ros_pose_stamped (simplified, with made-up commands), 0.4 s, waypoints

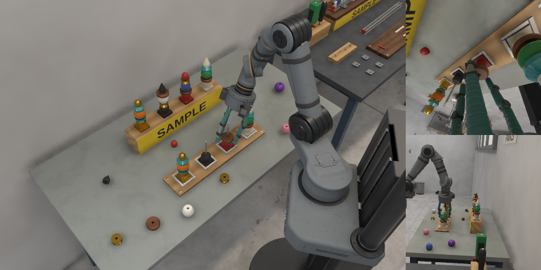R 400 -214 930, 22 34 -91, -51 -76 -40, 67. Base. Camera 276 707 2027, 14 -63 -76, -98 -22 0
pose: {position: {x: 0.4002, y: -0.2141, z: 0.9295}, orientation: {x: -0.935, y: 0.287, z: -0.058, w: 0.199}}
gripper: {position: 0.0675}
base: {forward: 0.0000, left: 0.0000, turn_left: 0.000}

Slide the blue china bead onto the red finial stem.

pose: {position: {x: 0.4002, y: -0.2141, z: 0.9545}, orientation: {x: -0.935, y: 0.286, z: -0.062, w: 0.200}}
base: {forward: 0.0000, left: -0.0003, turn_left: 0.001}
